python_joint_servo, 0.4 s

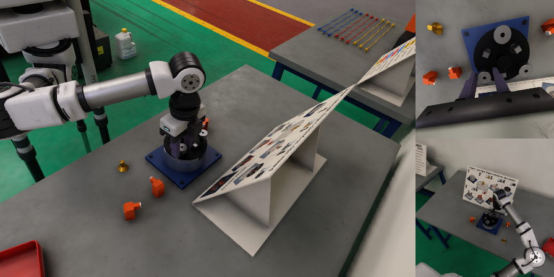R joints 39 109 -74 95 -69 103 -126, 720 102 943, 0 0 -100, -12 99 0, 35. Torso joints 466. Base. Camera 1065 -232 1467, -44 55 -71, 70 70 12
arm.servo_j([0.686, 1.906, -1.299, 1.663, -1.206, 1.792, -2.202])
arm.gripper.move(0.035)
torso.move(0.466)
base.move(0.000, 0.000, 0.000)

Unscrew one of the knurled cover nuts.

arm.servo_j([0.714, 2.004, -1.381, 1.668, -1.125, 1.695, -1.246])
